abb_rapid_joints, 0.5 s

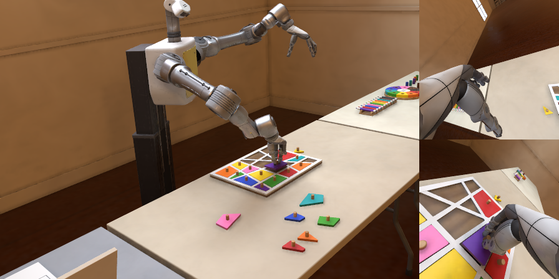R joints 65 54 -104 113 34 -24 33, 535 -116 55, 4 -7 -100, 35 94 -5, 6, tips 16 38 134, 26 59 135, 7 60 135, -11 45 67. L joints 68 70 -41 124 69 -92 64, 625 265 476, 0 0 -100, -100 0 0, 104, tips 9 10 133, 25 -112 135, 7 -113 135, -11 -113 131. Torso joints 763. Base. Camera 740 -1994 892, -25 90 -35, 97 24 -7
T_ROB_R: MoveAbsJ [64.5,54.2,-104.4,113.0,34.5,-24.3,32.8], vmax, fine, tool0;
T_ROB_R: g_MoveTo 5.6;
T_ROB_R: Set_thumb [16.5,38.0,134.1];
T_ROB_R: Set_index [25.6,59.5,135.4];
T_ROB_R: Set_middle [6.6,60.2,135.3];
T_ROB_R: Set_ring [-10.6,44.7,66.6];
T_ROB_L: MoveAbsJ [68.3,70.4,-41.3,123.8,68.9,-91.8,64.1], vmax, fine, tool0;
T_ROB_L: g_MoveTo 103.7;
T_ROB_L: Set_thumb [8.8,9.9,133.1];
T_ROB_L: Set_index [24.9,-112.5,134.8];
T_ROB_L: Set_middle [6.5,-112.6,135.3];
T_ROB_L: Set_ring [-11.4,-113.2,131.3];
Set_torso [763.4];
Set_base [0.0,0.0,0.0];

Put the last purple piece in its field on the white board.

T_ROB_R: MoveAbsJ [63.0,52.7,-103.5,112.8,31.0,-28.0,33.7], vmax, fine, tool0;
T_ROB_R: g_MoveTo 0.0;
T_ROB_R: Set_thumb [15.5,41.0,132.8];
T_ROB_R: Set_index [25.1,57.5,135.4];
T_ROB_R: Set_middle [6.3,58.8,134.7];
T_ROB_R: Set_ring [-10.6,44.7,66.5];
